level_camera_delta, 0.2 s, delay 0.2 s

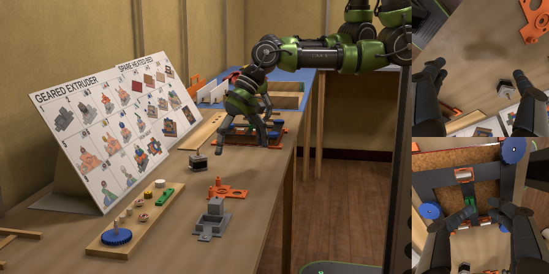R 160 379 1493, 10 99 -3, 95 -11 -29, 24, tips 0 -20 144, 12 21 147, -12 21 146. L 85 367 1173, 0 100 0, -87 0 -50, 122, tips 0 70 146, 12 -69 147, -12 -69 147. Base. Camera 444, -1 28 96, 100 2 0

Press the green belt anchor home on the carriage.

R504520500500500498504t500496503i500500500m500500500 L500500500500500500499t500500500i500499500m500499500 B500500500
